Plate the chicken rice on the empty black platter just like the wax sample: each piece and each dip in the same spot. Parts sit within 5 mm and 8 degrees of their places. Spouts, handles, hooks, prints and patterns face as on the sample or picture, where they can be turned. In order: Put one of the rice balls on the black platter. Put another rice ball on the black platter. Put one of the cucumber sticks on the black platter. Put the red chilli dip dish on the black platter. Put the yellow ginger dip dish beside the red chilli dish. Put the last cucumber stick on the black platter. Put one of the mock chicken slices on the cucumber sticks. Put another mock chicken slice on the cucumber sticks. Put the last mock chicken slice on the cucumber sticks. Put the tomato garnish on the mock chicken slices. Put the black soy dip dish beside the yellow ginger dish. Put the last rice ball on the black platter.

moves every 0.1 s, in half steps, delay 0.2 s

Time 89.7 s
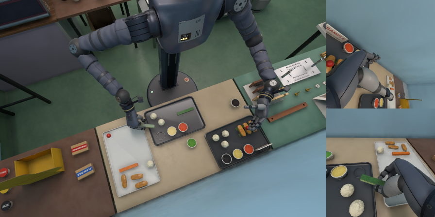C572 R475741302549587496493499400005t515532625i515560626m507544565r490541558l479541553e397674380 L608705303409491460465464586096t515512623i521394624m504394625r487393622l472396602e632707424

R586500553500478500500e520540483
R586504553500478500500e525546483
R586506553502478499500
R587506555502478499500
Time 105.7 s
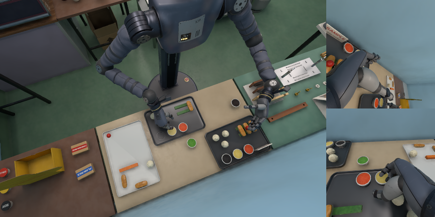C572 R511741303557582498494502400024t515519624i515573625m506544573r490540566l479539559e418704375 L608705303409491460465464586096t515512623i521394624m504394625r487393622l472396602e632707424

R440500436499536503500i500501500
R443500437502536503500
R443500437502536503500
R443500437499536503500
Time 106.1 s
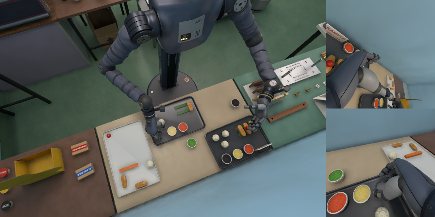C572 R497741288553583484467502406023t515520624i515574625m506544574r490540566l479539560e421707375 L608705303409491460465464586096t515512623i521394624m504394625r487393622l472396602e632707424

R443502437499536503500e527516479
R444502438501536502500e529514471
R442500435502538503500e531512467
R442502435502538503500e535512462
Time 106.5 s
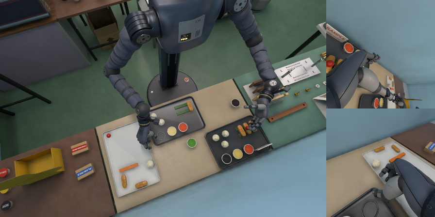C572 R484742273545584471443502418023t515520624i515574625m506544574r490540566l479539560e426711371 L608705303409491460465464586096t515512623i521394624m504394625r487393622l472396602e632707424

R441502433499536503500e535508458
R440502431499536503500e535506453
R437502428502536503500e537500445
R435504425502536503500e536494440
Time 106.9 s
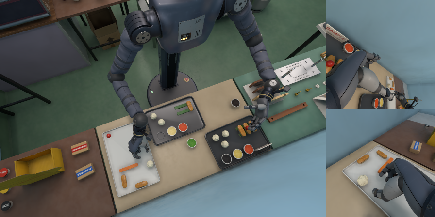C572 R471742258534585461422502437023t515520624i515574625m506544574r490540566l479539560e434713363 L608705303409491459465464586096t515512623i521394624m504394625r487393622l472396602e632707424

R435504425499534503500
R437506428499532503500
R444506436501526502500
R455506445501520502500
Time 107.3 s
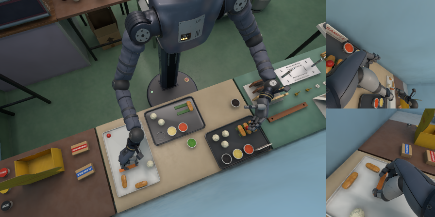C572 R456743241521586454408501460023t515520624i515574625m506544574r490540566l479539560e442712350 L608705303409491459465464586096t515512623i521394624m504394625r487393622l472396602e632707424

R469506460499514503500
R483508475499508503500
R491504489
hold
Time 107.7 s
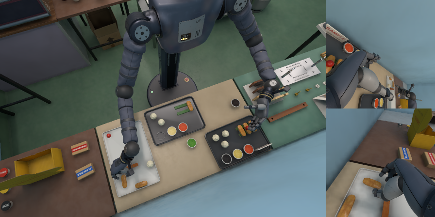C572 R445745229513587452403500475023t515520624i515574625m506544574r490540566l479539560e448708338 L608705303409491459465464586096t515512623i521394624m504394625r487393622l472396602e632707424

R498500501500500500500
hold
R502502499
R503516489
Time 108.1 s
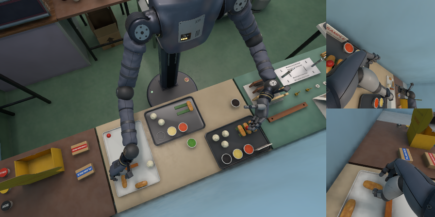C572 R444745228512587452403500476023t515520624i515574625m506544574r490540566l479539560e449707337 L608705303409491460465464586096t515512623i521394624m504394625r487393622l472396602e632707424

R505532481
R506538482
R505534485
R502526492
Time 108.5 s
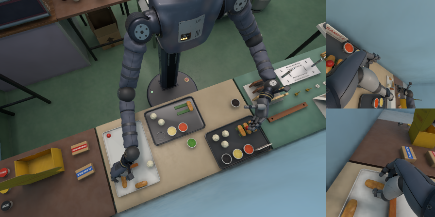C572 R445750225512587452403500476023t515520624i515574625m506544574r490540566l479539560e451706335 L608705303409491460465464586096t515512623i521394624m504394625r487393622l472396602e632707424

R501518497
hold
hold
hold
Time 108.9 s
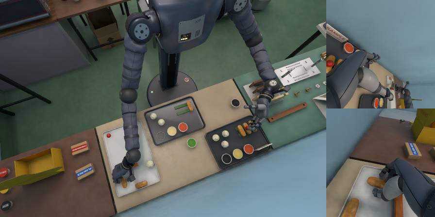C572 R445756223512587452403500476023t515520624i515574625m506544574r490540566l479539560e454705333 L608705303409491460465464586096t515512623i521394624m504394625r487393622l472396602e632707424

Rt500505500i500495500
hold
Rt500505500i500495500
Rt500504500i500495500
Rt500504500i500495500
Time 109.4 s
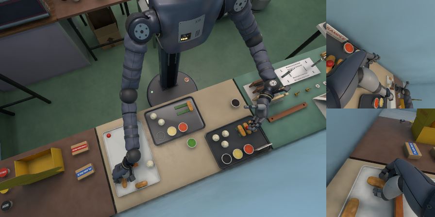C572 R445755223512587452403500476018t515524624i515571625m506544574r490540566l479539560e454705333 L608705303409491460465464586096t515512623i521394624m504394625r487393622l472396602e632707424

Rt500504500i500495500
Rt500501500i500499500
Rt500505498i500495498m500500498r500500498l500501499
Rt500507498i501493498m500500497r500500497l500500497
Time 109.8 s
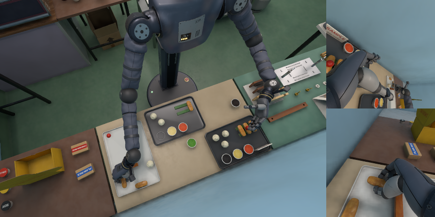C572 R445755224512587452403500476013t515527625i515566626m506544574r490540566l479539559e454705333 L608705303409491460465464586096t515512623i521394624m504394625r487393622l472396602e632707424

Rt500508498i501492498m500500497l501500497
R504488507m500500497r500500497l501500497
R512464516m500500497r500500497
R526452536m500500497r500500497l500500498e477516531
R544452560500498500500m500500497r500500497l500500498
R555462579
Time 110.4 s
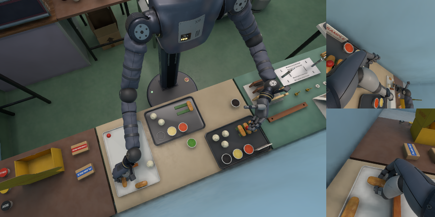C572 R447752225512587452403500476011t515528624i516565625m506544570r490540562l479539556e453707335 L608705303409491460465464586096t515512623i521394624m504394625r487393622l472396602e632707424

R564472585500496500500m500500497r500501498l500501498
R565480587
R565488587e500526554
R565492587502496499500t501507499m500501499r500501499l500501499
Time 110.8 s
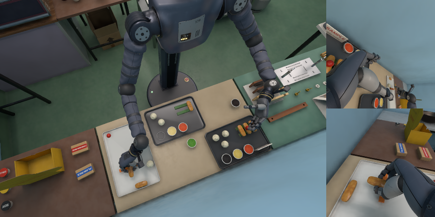C572 R458743241512587452403499474011t515528624i516565625m506544567r490540559l479539553e449713346 L608705303409491460465464586096t515512623i521394624m504394625r487393622l472396602e632707424

R565494587
R566496589500496500500
R567498588500496500500e512520551
R566500586500496500500e512516547
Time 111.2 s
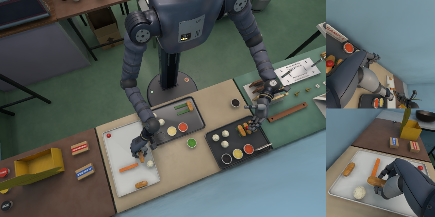C572 R472741260514587452404500472012t515528624i515565625m506545565r490541558l478541552e450719358 L608705303409491460465464586096t515512623i521394624m504394625r487393622l472396602e632707424

R565502587500496500500e516516546
R565502587500496500500e522516548
R565502587502496499500e524514546
R565504587502496499500e525510545
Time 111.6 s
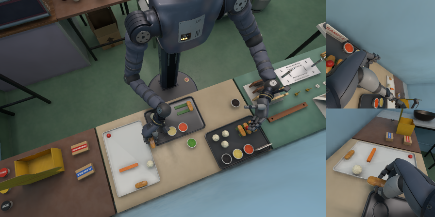C572 R486740279515587452405500470012t515528625i515565625m506545565r490541558l478541552e453723369 L608705303409491460465464586096t515512623i521394624m504394625r487393622l472396602e632707424

R566504586500496500500e525510545
R565506587e528508546
R565508587500498500500e530506545
R564510585500496500500e530504545
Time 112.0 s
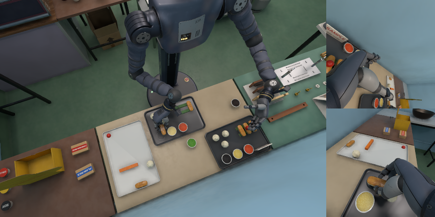C572 R501741298516587453406500467012t515528625i515565625m506545565r490541558l478541552e459725379 L608705303409491460465464586096t515512623i521394624m504394625r487393622l472396602e632707424

R563512584e530504545
R557516578502498499500e528502542
R548522564502498499500
R534524545500498500500
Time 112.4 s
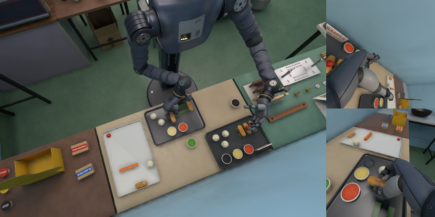C572 R515743318517586453406499465012t515528625i515565625m506545565r490541558l478541552e465726389 L608705303409491460465464586096t515512623i521394624m504394625r487393622l472396602e632707424

R518522526500498500500
R507518512
R502508503
hold
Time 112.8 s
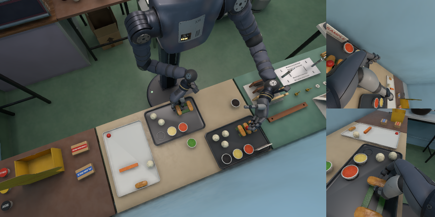C572 R523748328518587453407500464012t515528625i515565625m506545565r490541558l478541552e469726395 L608705303409491460465464586096t515512623i521394624m504394625r487393622l472396602e632707424

hold
hold
R499506498
R501512497500502500500t502508498r499501499
R502512499
